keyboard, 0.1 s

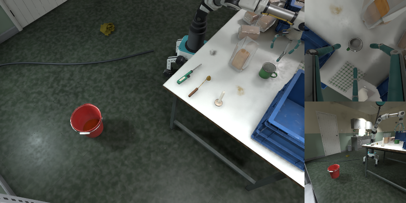R 764 1059 918, 0 100 0, 45 0 89, 109, tips 0 -61 199, 53 31 199, -53 31 199. Base. Camera 2085, -2 87 48, 100 2 0

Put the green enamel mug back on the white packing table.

esc
